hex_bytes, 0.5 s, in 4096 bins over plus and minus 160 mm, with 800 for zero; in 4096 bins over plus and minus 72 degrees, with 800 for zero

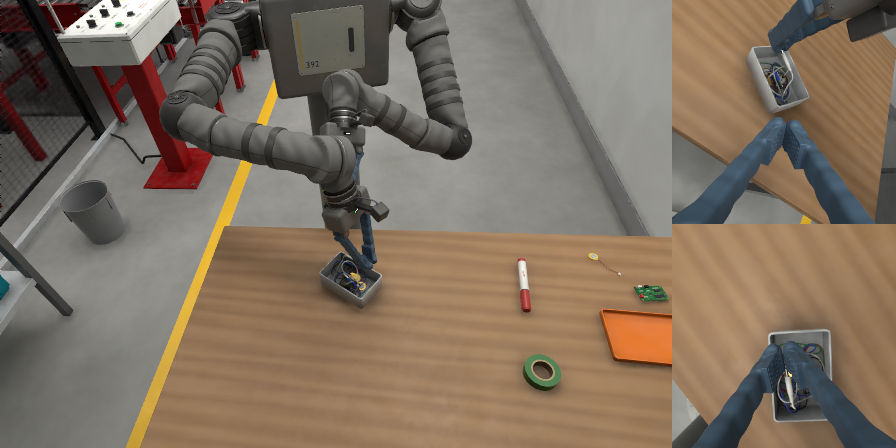R 12 712 571, 24 95 -17, -55 -1 -83, 1. L -37 671 730, -6 64 -76, -89 -38 -25, 0. Camera 806, -5 72 69, 100 7 0

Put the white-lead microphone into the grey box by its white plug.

71D88BA4E7FC7EB7FDFFB7FE8027FF800800800FFF
